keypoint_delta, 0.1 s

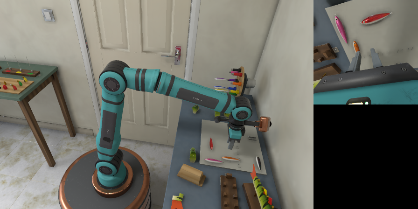R 362 796 716, 1 100 0, 18 0 98, 30. Base. Camera 875, 0 61 79, 100 0 0

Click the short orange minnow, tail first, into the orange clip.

R498530464497501499499501499 B500500500
